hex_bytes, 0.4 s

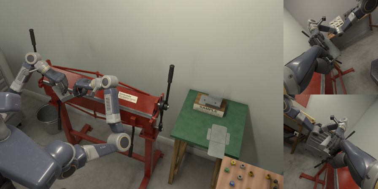R -346 944 979, -45 89 7, -81 -44 40, 0, tips 18 41 122, 21 56 126, 4 53 126, -13 45 121, -27 47 109. L -444 958 1013, 24 94 -23, -88 31 35, 0, tips 18 -42 122, 22 -59 127, 0 -54 128, -13 -48 121, -28 -49 109. Base. Camera 1945, 0 69 72, 100 0 0

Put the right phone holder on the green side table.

7F680C85D8AB806815FFF8008008008008008008008008008008008008008008007F47FF8667278077EBFFF800800800800800800800800800800800800800800800800800800
